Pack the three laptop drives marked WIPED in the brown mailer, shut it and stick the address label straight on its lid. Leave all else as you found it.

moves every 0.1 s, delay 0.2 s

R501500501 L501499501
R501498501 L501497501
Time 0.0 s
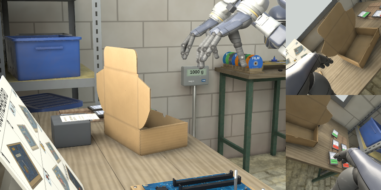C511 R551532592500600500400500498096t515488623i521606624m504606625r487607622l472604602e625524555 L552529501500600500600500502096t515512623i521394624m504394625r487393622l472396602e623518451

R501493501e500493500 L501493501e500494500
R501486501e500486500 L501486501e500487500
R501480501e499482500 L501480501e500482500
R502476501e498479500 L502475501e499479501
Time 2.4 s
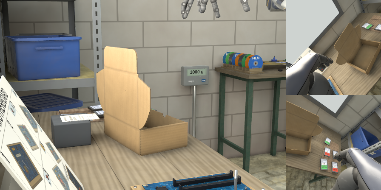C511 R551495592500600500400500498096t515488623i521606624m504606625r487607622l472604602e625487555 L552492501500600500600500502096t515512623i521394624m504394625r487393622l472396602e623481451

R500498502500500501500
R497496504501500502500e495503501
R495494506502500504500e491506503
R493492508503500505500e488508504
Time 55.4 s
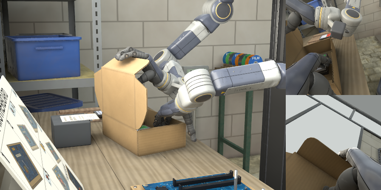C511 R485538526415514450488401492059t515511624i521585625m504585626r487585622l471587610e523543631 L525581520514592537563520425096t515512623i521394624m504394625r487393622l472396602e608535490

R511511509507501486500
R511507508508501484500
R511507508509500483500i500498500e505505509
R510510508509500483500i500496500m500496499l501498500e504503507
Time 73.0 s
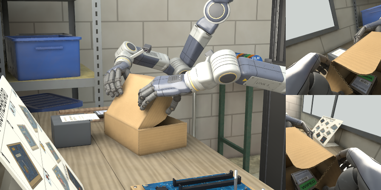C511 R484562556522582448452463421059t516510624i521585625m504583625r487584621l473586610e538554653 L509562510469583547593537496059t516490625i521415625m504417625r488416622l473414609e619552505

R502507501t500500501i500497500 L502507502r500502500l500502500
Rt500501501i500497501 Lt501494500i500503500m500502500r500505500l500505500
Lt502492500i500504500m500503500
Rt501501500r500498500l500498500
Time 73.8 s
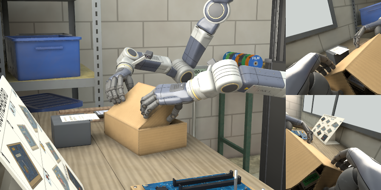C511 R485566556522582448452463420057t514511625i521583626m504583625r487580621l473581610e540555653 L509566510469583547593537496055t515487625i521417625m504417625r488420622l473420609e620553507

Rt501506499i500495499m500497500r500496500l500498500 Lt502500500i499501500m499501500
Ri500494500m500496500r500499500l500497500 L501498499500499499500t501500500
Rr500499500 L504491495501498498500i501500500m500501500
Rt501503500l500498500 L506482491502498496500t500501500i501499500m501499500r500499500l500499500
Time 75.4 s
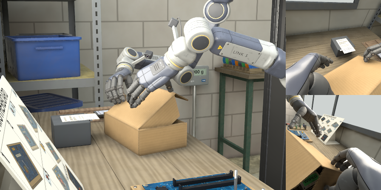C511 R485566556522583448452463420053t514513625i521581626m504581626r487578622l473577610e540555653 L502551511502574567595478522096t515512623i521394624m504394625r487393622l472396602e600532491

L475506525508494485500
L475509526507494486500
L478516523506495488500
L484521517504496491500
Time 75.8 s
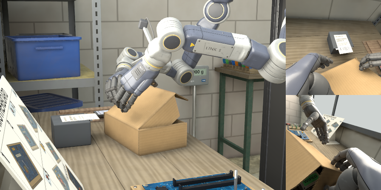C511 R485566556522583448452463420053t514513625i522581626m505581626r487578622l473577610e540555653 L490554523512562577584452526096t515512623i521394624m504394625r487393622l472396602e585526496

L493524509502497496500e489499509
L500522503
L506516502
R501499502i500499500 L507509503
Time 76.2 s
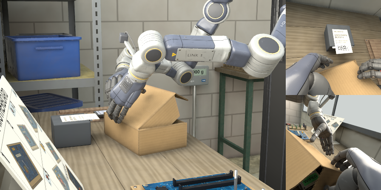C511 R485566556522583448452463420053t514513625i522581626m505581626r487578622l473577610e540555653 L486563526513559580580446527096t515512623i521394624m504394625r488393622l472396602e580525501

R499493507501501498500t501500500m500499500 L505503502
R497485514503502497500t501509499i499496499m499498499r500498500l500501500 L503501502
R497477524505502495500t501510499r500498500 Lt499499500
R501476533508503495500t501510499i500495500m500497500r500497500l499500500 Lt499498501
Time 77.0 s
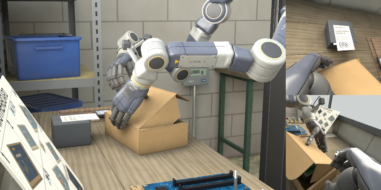C511 R487556576526589462444482419034t515524624i521572625m504574625r487571622l472573610e539552661 L488566527513559580580446527096t516513623i521394624m504394625r488393622l472396602e581527501

R531498521517505497500t500503500i500495500m500495500r500497500l500496500
R536500509517504497500m500499500
R540502498517504498500t502516495i500491498m500497499 Lt498498501
R544504489517505498500t500499500i500499500m501500500 Lt497497501
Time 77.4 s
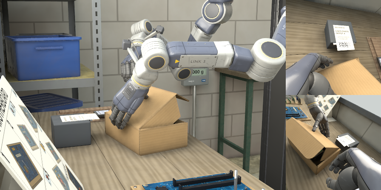C511 R501555586527595483437504422017t515531624i521562625m504564625r487563622l472565610e541551665 L488566527513559580580446527096t516513623i521394624m504394625r488393622l472396602e581527501

R546506483516505499500t501508497i500495498m500497499
R545507479514506501500t499493502i500504501m500499501e477493478
R542507473511508503500e477493470
R538507467506509506500e480495462
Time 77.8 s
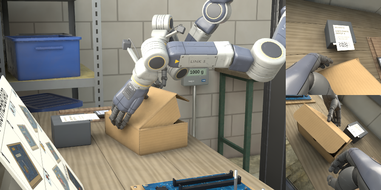C511 R520558581527596504431522431007t516538622i521558624m504562625r487563622l473564610e534550659 L488566527513559580580446527096t515513623i521394624m504394625r488393622l472396602e581527501

R533507463502510510500
R528506461498510512500
R525506461496509512500
R521506465496508511500
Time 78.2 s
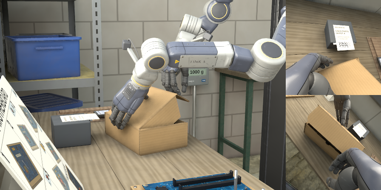C511 R534561565514599505419514443014t515532624i521561625m504562626r487563622l473564610e527548641 L488566527513559580580446527096t515513623i521394624m504394625r488393622l472396602e581527501

R516504473497506509500e499495467
R511503483498504506500e499495478
R505501492499502503500
hold
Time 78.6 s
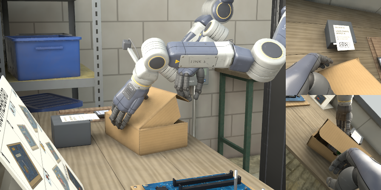C511 R540563552500600500413500451014t515532624i521561625m504562626r487563622l473564610e527546626 L488566527513559580580446527096t516512623i521394624m504394625r488393622l472396602e581527501

hold
Lt497497500
hold
R499501500 L501500501500501500500
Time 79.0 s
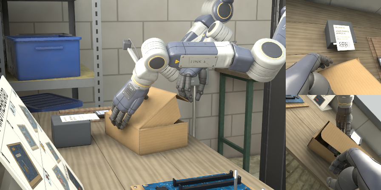C511 R540563552500600500413500451014t515532624i521561625m504562626r487563622l473564610e527546625 L488566527513559580580446527096t515512623i521394624m504394625r488393622l472396602e581527501

R494504497500501500500 L502500502
R489507493 L503500504500501501500
R486511492499501500500
R486514492499501500500
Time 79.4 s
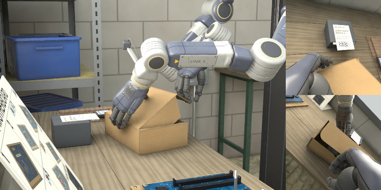C511 R537565550500600500412500452014t515532624i521561625m504562626r487563622l473564610e527546625 L489566528514559580580446526096t514511623i521394624m504394625r488393622l472396602e581527501

R486515493
R485513493500500500500m500501500 Lt499497500
R483510492
R482505491m500502500e494494500 L501500501
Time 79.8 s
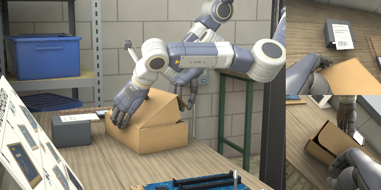C511 R530572546500600500412500453014t515532624i521561625m504560625r487563622l473564610e527547628 L489566528514559580580446526096t514510623i521394624m504394625r488393622l472396602e581527501

R482502491e493493498
R486500493m500503500e495495498 L501501501499500501500t499498501
R495501497 L502502502498500504500
R502501501m499504501 L504502503496500507500
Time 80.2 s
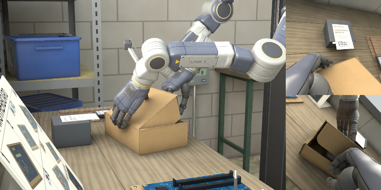C511 R524573543500600500412500453014t515532624i521561625m504560625r487563622l473564610e525545628 L489566528514559580580446526096t515509623i521394624m504394625r488393622l472396602e581527501

R505500503m499505501 L507504505494500510500t498498500
R505499504 L508505505493500512500
R505499504m500504501 L507505505493500513500
R505498503 L506506506493500513500
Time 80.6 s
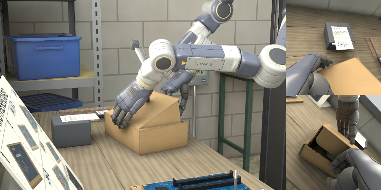C511 R525574544500600500412500453014t515532624i521561625m504561625r487563622l473564610e526546628 L490567528506566575586459529096t517508623i521394624m504394625r488393622l472396602e588533500

R505498503m500504501 L505506506495500511500t496499500
R504498502 L504505505496500508500
Rm500505501 Lt495499500
hold
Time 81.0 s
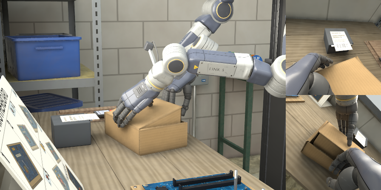C511 R527574545500600500412500453014t515532624i521561625m504561625r487563622l473564610e527547629 L491568529496571570591474531096t518507623i521394624m504394625r488393622l472396602e595539500

Rm500505501 Lt494500500
Rm500506501
L502503503
hold
Rm500506502 Lt494501499
Lt493501499
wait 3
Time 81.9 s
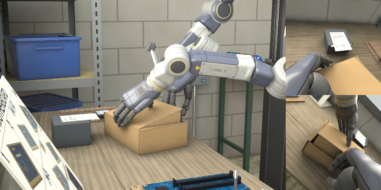C511 R528574545500600500412500453014t515532624i521561625m504561625r487563622l473564610e527547629 L491568529496572570591475532096t516506624i521394624m504394625r488393622l472396602e596539500

Rm501505500
hold
hold
Rm500506501 Lt493501499
hold
hold
Lt493500499
Lt493501499
Rm499506501
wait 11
Rm500505502
hold
hold
hold
Rm500504500
hold
Rm500504500
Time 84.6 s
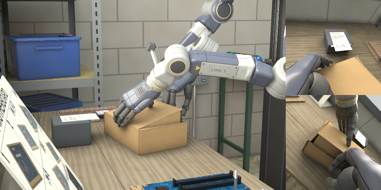C511 R528574545500600500412500453015t515532624i521561625m504562625r487563622l473564610e527547629 L492568529496572570591475532096t516506623i521394624m504393625r488393622l472396602e596539500

hold
hold
Lt494501499
hold
hold
hold
Lt495501500
hold
hold
Lt495501499
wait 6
Lt496501500
hold
hold
hold
hold
hold
Rm499506501
hold
hold
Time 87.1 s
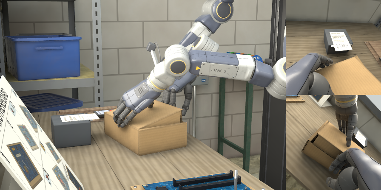C511 R528574545500600500412500453015t515532624i521561625m504562625r487563622l473564610e527547629 L492569529496572569591475532096t517506623i521394624m504393625r488393622l472396602e596540500

hold
hold
hold
Rm500505500
hold
Rm500505501
hold
hold
hold
Lm501501500
Rm500504501
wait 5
Lm499501500
hold
hold
hold
hold
Lm500500501
Rm501504501
hold
R500497501t500494500i500506500m501509500r500505500l500505500 L502503503499500501500m500501500
R503493502t500492500i500508500m500513500r500507500l500507500 L502504503498500504500
R506489504m500514500 L503506503497500507500
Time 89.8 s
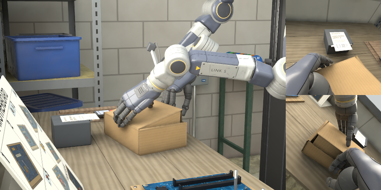C511 R528574545500600500412500453017t515531624i521563625m505563625r487564622l473566610e527547629 L492569529495572569592475532096t517506623i521394624m504393626r488393622l472396602e596540500

R510484506m500512500 L504508504495500510500t496501499e516513503
R514484508m499500500 L504506503493499512500
R513486508m499495500 L505506503493499513500
R509490506m500494500 L505506503494500513500
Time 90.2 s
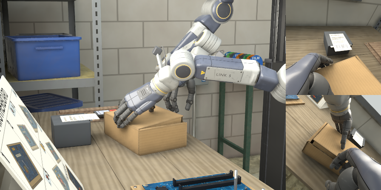C511 R531568547500600499412500453033t515524624i521569625m504576625r487570622l473571610e526546627 L492571530486575564594489533096t515507623i521394624m504394626r488393622l472396602e602544502

R505495503m500496500 L503505503495500511500l499500500
L502504502496500507500
L502505503
L501506504498500502500
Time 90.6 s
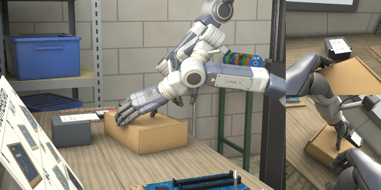C511 R534565548500600500412500453030t515524624i521569625m504570625r487570622l473571610e526546626 L493572529474577559594505534096t518508623i521394624m504394626r488393622l472397603e608549505

Lt494500500
L501506504
hold
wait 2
Lt493500500
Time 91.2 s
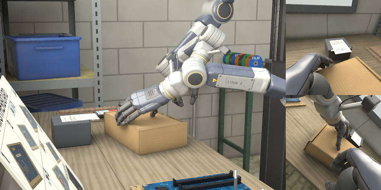C511 R534566548500600500412500453030t515524624i521569625m504569625r487570622l473571610e526546626 L493572529474577558594506533096t518508623i521394624m504394626r488393622l472397603e608550505

hold
hold
L501506504
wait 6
Lt492500500
hold
Lt492500499
hold
hold
hold
Lt493500500
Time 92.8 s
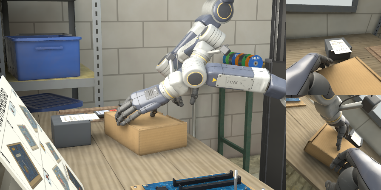C511 R534566548500600500412500453030t515524624i521569625m504569625r487570622l473571610e526546626 L493572529474577558594506534096t518508623i521394624m504394626r488393622l472397603e608550505

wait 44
L499504504501500497500
L497503504504500493500
L494499504506500490500
L494496503507499488500
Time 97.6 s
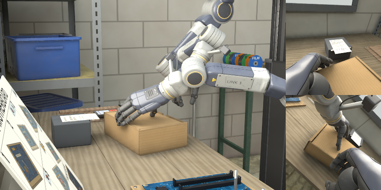C511 R533566548500600500412500453030t515524624i521569625m504569625r487570622l473571610e526546626 L492572530479577561594499533096t515508623i521394624m504394626r488393622l472397603e605548504

R501499501 L499494504505499490500t502503501l500499499
L504495505503500494500t503504501
L509497507502500497500t503504500
L512498508l499497498
